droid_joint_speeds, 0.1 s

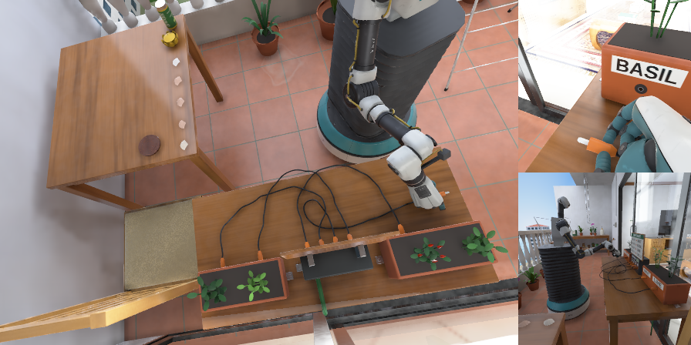R joints 28 16 92 35 -69 25, 611 -243 24, 10 55 -83, 98 -22 -3, 1, tips 18 36 106, 18 59 108, 7 44 64, -10 41 57, -21 41 52. Torso joints 235. Base. Camera 632 -730 1020, -36 0 -93, 44 88 -17

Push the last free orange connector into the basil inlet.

[-0.06, -0.18, 0.11, -0.64, 0.04, 0.77, 1.00, 0.000, 0.000, 0.000, 0.000, 0.000, 0.000, 0.000, 0.000, 0.000, 0.000, 0.000, 0.000, 0.000, 0.000, 0.000, 0.000, 0.000, 0.000, 0.00]
